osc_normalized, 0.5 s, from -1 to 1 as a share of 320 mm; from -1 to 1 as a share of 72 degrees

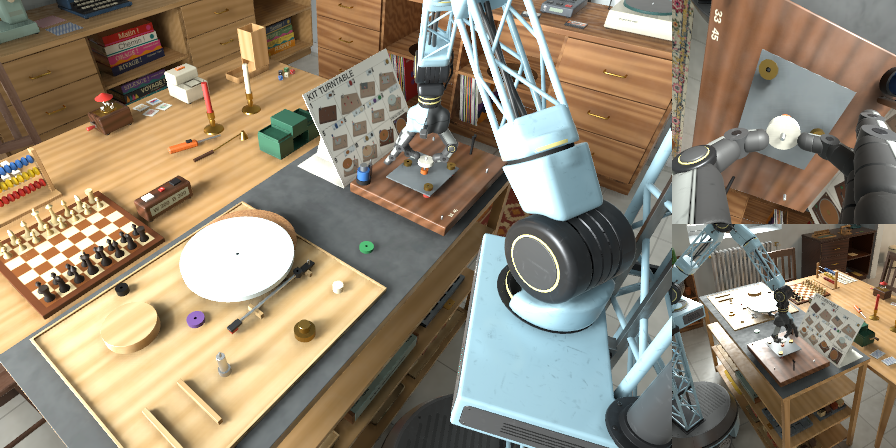R 353 -567 932, -6 -1 -100, 100 0 -6, 34, tips 0 -31 159, 30 105 172, 0 27 160, -30 96 176. Base. Camera 223 590 1709, 25 -70 -67, -95 -32 -1

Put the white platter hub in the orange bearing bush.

[0.001, 0.001, -0.060, 0.000, -0.005, 0.000, 0.75, 0.000, 0.000, 0.000, 0.000, 0.000, 0.000, 0.000, 0.000, 0.000, 0.000, 0.000, 0.000, 0.000, 0.000, 0.000]
